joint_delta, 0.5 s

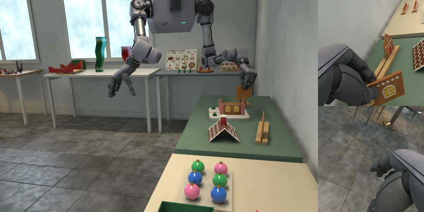R joints 40 5 56 -28 -106 119, 571 -423 1040, 17 -1 -99, -57 -82 -9, 96, tips 15 -12 123, 26 105 124, 5 106 125, -16 106 122, -40 102 103. L joints -7 7 114 12 -61 17, 472 267 989, 15 -26 -95, -98 -17 -11, 0, tips 15 -40 124, 21 -54 125, 5 -53 125, -12 -42 56, -28 -39 51. Torso joints 703. Base. Camera 1756 -551 1299, -94 24 -26, 26 97 -5

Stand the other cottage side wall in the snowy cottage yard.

R501500499499501500500 L303725639821567292500t504474488i499514494m500514493r500501501l500500500 B500500500
